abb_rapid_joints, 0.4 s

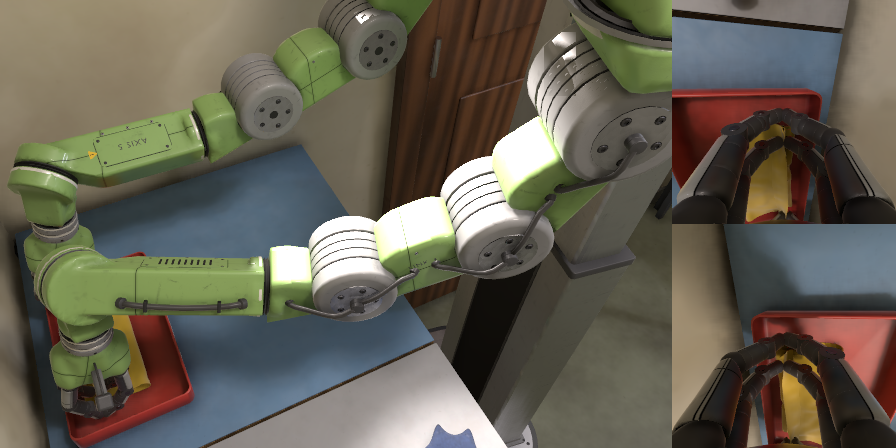R joints -10 39 19 34 151 96 -28, 700 -88 41, 20 3 -98, -97 -16 -21, 0, tips 18 -4 147, 18 5 148, -18 6 147, -18 -8 147. L joints -11 25 28 46 142 106 -13, 660 108 41, 20 4 -98, 96 17 21, 0, tips 19 3 147, 18 -6 148, -18 -7 147, -18 7 147. Torso joints 817. Base. Camera 443 539 820, -19 -63 -75, -96 28 1
T_ROB_R: MoveAbsJ [-10.2,39.0,18.9,34.3,150.5,96.0,-28.1], vmax, fine, tool0;
T_ROB_R: g_MoveTo 0.0;
T_ROB_R: Set_thumb [17.9,-4.3,146.7];
T_ROB_R: Set_index [18.4,5.0,148.0];
T_ROB_R: Set_middle [-18.4,6.0,146.9];
T_ROB_R: Set_ring [-18.4,-8.0,147.2];
T_ROB_L: MoveAbsJ [-10.7,24.9,27.7,46.4,142.0,106.2,-13.4], vmax, fine, tool0;
T_ROB_L: g_MoveTo 0.0;
T_ROB_L: Set_thumb [18.8,2.8,146.8];
T_ROB_L: Set_index [18.4,-6.5,147.8];
T_ROB_L: Set_middle [-18.4,-7.3,146.8];
T_ROB_L: Set_ring [-18.4,7.2,147.0];
Set_torso [817.3];
Set_base [0.0,0.0,0.0];

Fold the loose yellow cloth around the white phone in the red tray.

T_ROB_R: MoveAbsJ [-10.2,38.9,19.0,34.4,150.5,95.9,-28.1], vmax, fine, tool0;
T_ROB_R: g_MoveTo 27.2;
T_ROB_R: Set_thumb [18.9,-21.8,146.3];
T_ROB_R: Set_index [18.4,21.6,146.2];
T_ROB_R: Set_middle [-18.4,26.8,146.2];
T_ROB_R: Set_ring [-18.4,-25.9,146.4];
T_ROB_L: MoveAbsJ [-10.7,24.8,27.7,46.5,142.0,106.0,-13.4], vmax, fine, tool0;
T_ROB_L: g_MoveTo 28.2;
T_ROB_L: Set_thumb [18.8,22.5,146.4];
T_ROB_L: Set_index [18.4,-21.9,146.9];
T_ROB_L: Set_middle [-18.4,-25.5,146.1];
T_ROB_L: Set_ring [-18.4,26.1,146.2];
